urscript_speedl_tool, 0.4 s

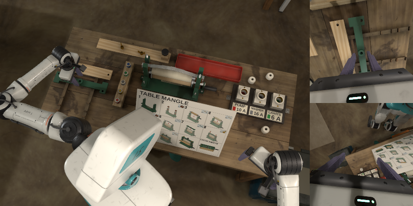R 327 1064 99, 0 100 0, -71 0 70, 128. L -421 1369 583, 0 100 0, -25 0 -97, 45. Base. Camera 2214, -3 95 31, 100 3 0

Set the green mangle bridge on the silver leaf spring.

speedl(in_tool([0.000, 0.000, 0.000, 0.00, 0.00, 0.00]), a=5) # right
rq_move(0) # right
speedl(in_tool([0.006, 0.001, 0.062, 0.00, 0.00, 0.00]), a=5) # left
rq_move(166) # left
set_base([0.000, 0.000, 0.000])
